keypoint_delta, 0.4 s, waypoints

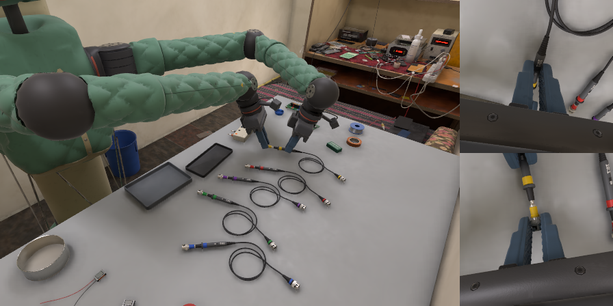R 125 524 764, 39 91 -11, -26 0 -97, 13. L 203 525 742, -30 95 8, -26 0 -96, 8. Camera 563, 1 60 80, 100 -2 0

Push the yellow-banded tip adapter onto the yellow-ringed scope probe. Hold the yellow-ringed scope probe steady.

R509501497499499488506499513 L499500500500500509496500493
